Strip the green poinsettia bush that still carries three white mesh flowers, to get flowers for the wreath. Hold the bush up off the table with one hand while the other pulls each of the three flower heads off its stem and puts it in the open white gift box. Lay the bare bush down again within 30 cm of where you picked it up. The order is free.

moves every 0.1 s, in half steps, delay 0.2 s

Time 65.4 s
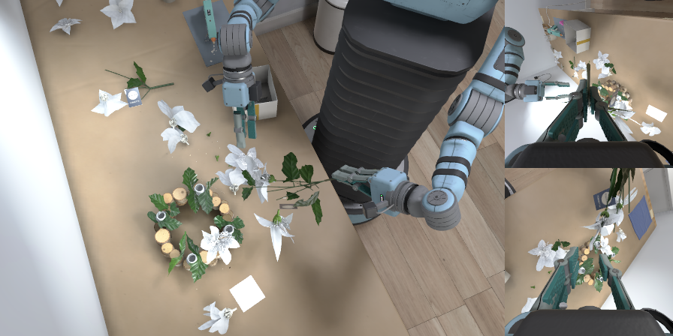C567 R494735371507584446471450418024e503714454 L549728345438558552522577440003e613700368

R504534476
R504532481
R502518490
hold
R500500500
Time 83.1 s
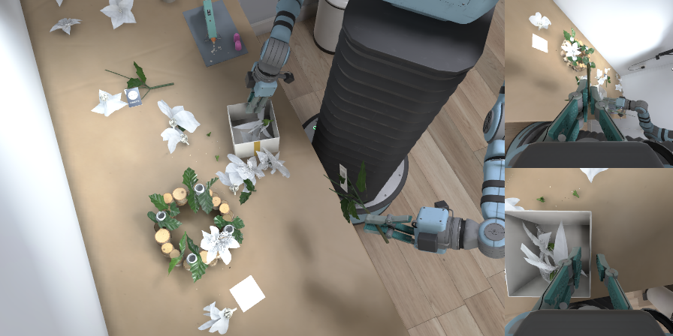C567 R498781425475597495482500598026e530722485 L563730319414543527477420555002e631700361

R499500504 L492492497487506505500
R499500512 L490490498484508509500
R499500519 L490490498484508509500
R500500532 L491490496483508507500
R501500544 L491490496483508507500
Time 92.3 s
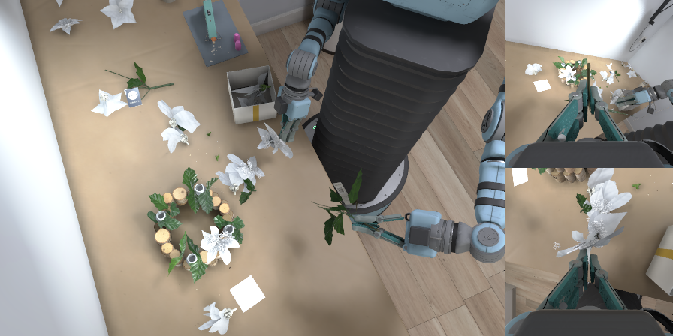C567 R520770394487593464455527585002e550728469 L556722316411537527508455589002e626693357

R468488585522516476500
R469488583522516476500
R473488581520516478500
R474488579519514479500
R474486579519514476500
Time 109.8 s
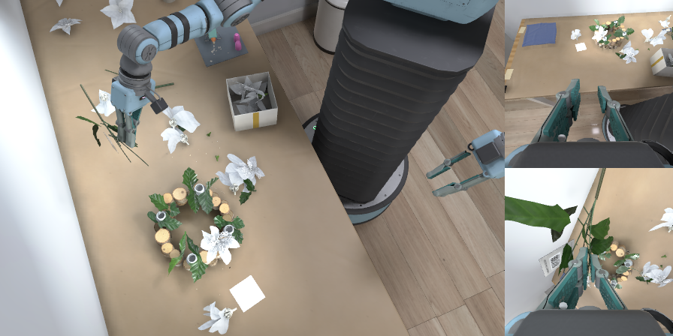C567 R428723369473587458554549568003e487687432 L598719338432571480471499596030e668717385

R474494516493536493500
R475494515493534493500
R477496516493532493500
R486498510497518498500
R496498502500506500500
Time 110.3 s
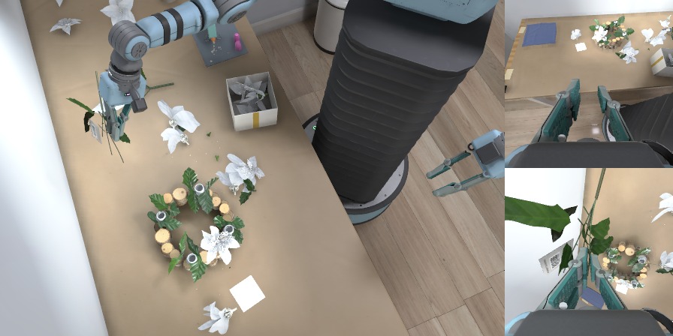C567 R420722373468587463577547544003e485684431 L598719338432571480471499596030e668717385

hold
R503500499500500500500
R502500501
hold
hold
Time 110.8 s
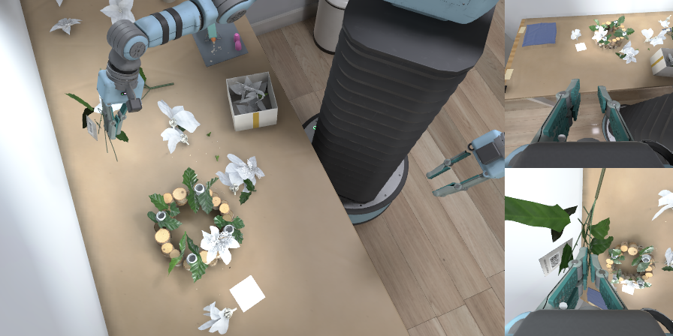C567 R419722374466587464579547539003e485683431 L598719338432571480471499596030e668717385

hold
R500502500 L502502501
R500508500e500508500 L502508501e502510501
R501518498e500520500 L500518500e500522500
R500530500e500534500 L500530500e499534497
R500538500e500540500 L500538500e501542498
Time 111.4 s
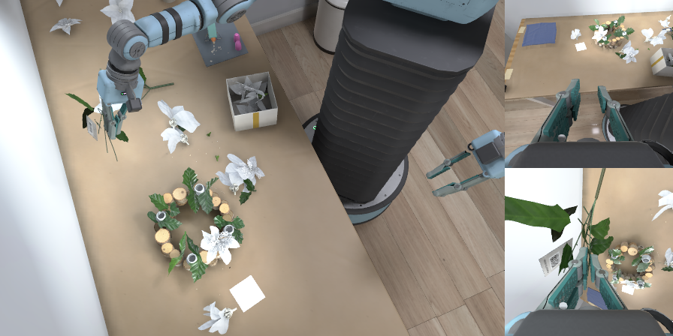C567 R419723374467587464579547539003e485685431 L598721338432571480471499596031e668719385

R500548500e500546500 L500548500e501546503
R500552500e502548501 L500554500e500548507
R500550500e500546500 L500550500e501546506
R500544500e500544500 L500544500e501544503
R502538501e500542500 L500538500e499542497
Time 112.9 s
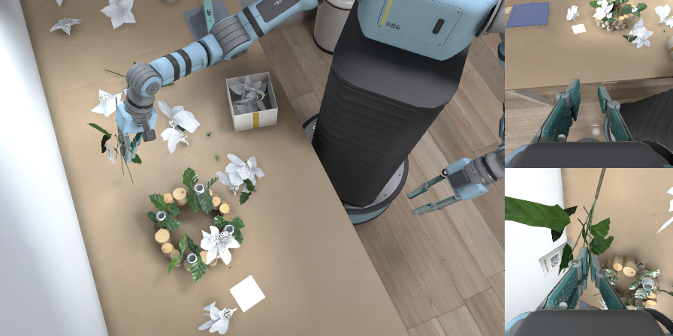C567 R419757374467587463579547539003e485717431 L598754338432571480471499596031e668751386

R500540500e500540500 L502540501e500540500
R500540500e500542500 L502540501e502542501
R500540500e500542500 L500540500e500542500
R500540500e500542500 L500540500e500542500
R500536500e500540500 L500538500e499540497
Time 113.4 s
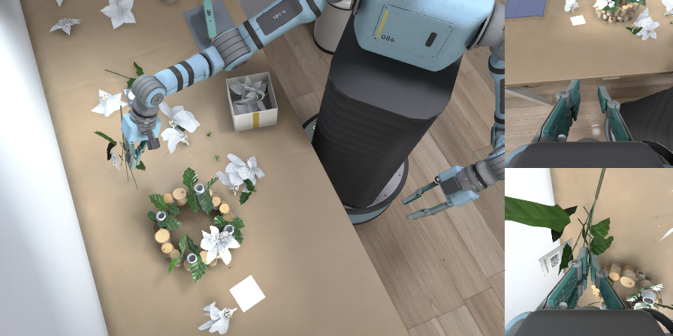C567 R419769374467587464579547539003e485731431 L598767338432571480471499596031e668764386

R500528500e498536499 L500528500e500536493
R500516500e498524499 L500516500e500522493
hold
hold
hold
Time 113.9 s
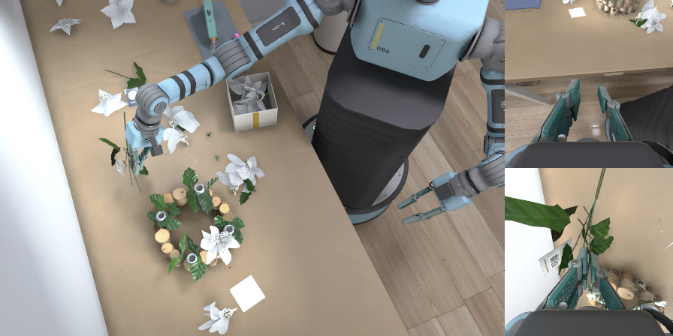C567 R419776373467587464579547539003e485738431 L598774338432571480471499596030e668772385

hold
hold
R500526500
R499550502
R499558502
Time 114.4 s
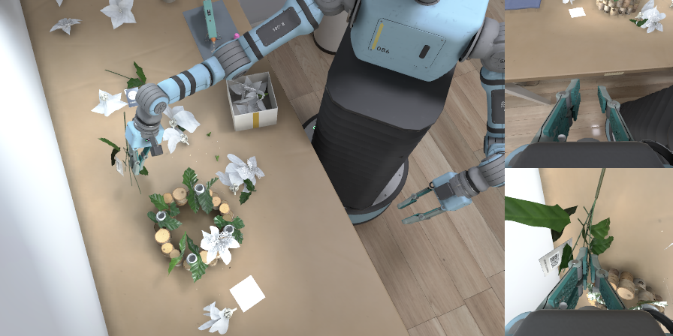C567 R419776374467587464579547539003e485738431 L598774338432571480471499596030e668772385

R499552502
R500544500
R500534500
R502530501
R503534502499502497514
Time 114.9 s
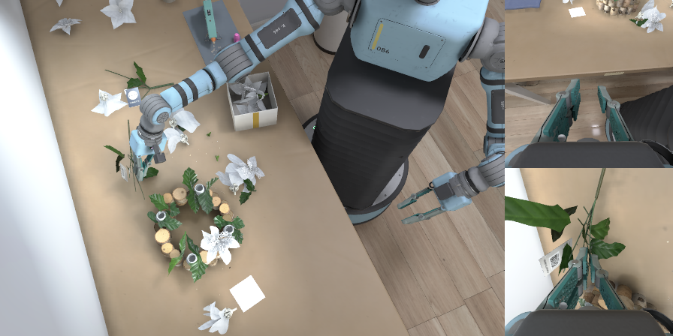C567 R419789373466587463579548540003e487740430 L598774338432571480471499596030e668772385

R502532504
R501528506
L497500501
hold
R504496501
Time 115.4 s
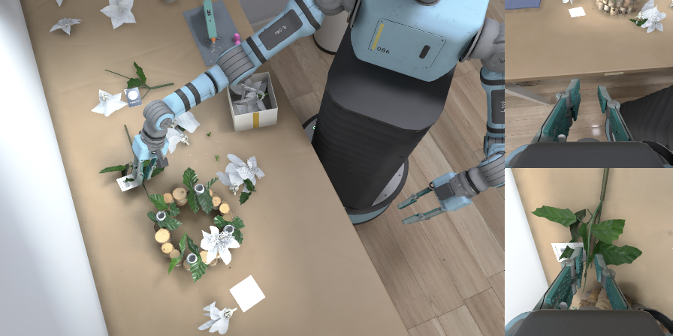C567 R419794373466587464579547540020e487741430 L598774338432571480471499596030e668772385

R502498501
hold
hold
hold
hold
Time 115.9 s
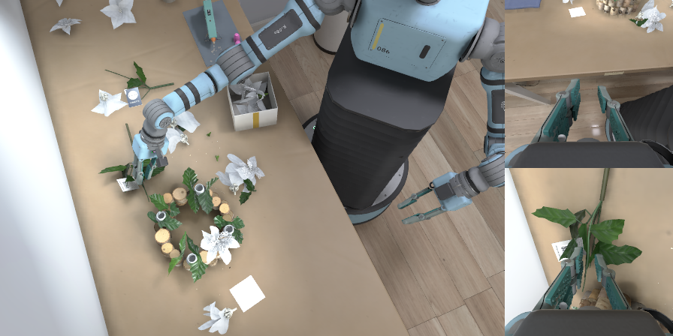C567 R419794374466587464579547539020e487741430 L598774338432571480471499596031e668772385

R505484506
R511468512
R516456519
R518448520
R519438518
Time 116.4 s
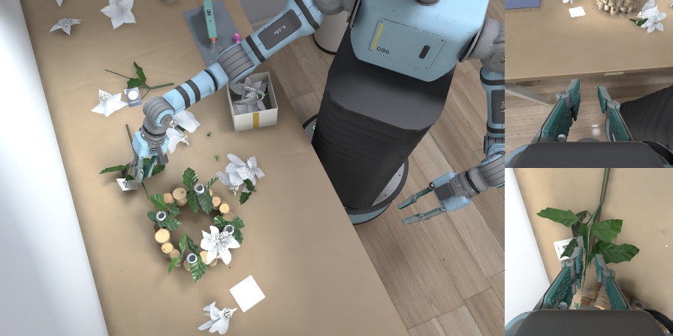C567 R420790375466587464579547539020e487743433 L598774338432571480471499596031e668772385

R519428518
R519422518
R516422519
R509450511
hold
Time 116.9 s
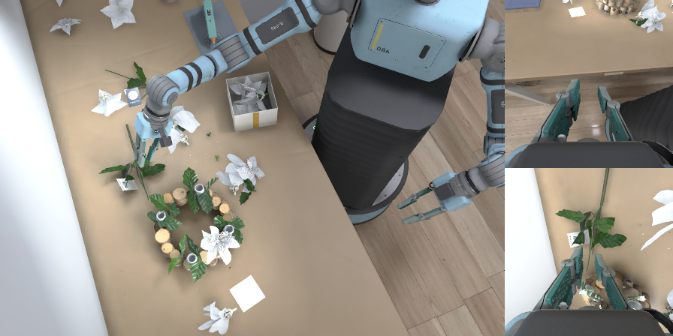C567 R425773380465586464579548539020e484744442 L598774338432571480471499596031e668772385

hold
R500500500
hold
hold
hold
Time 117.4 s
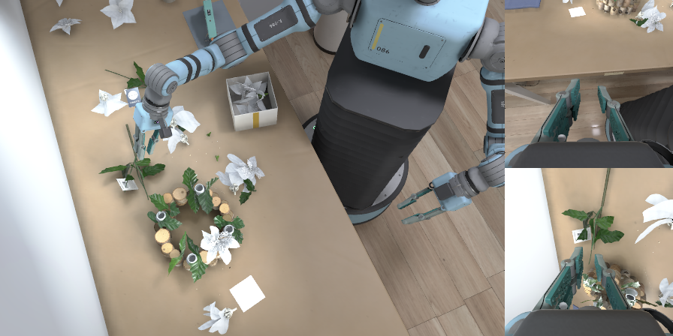C567 R426767381466587464579547539020e483742442 L598774338432571480471499596031e668772385

hold
hold
hold
hold
hold
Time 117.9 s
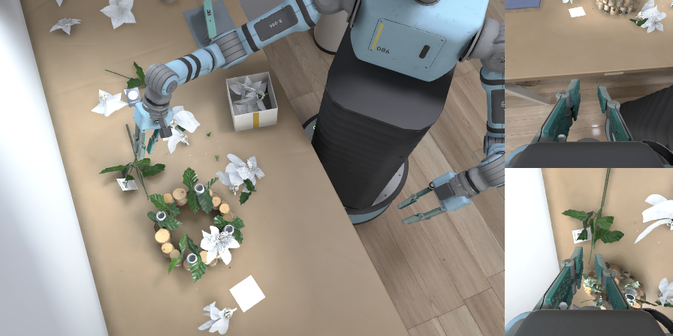C567 R426767381466587464579547539020e483742442 L598774338432571480471499596031e668772385

hold
hold
hold
hold
hold
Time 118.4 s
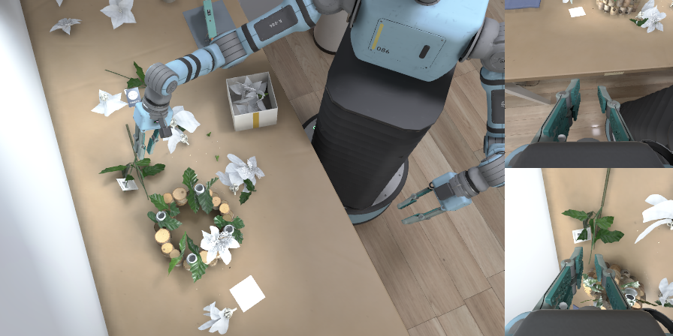C567 R426767381466587464579547539020e483742442 L598774338432571480471499596031e668772385

done
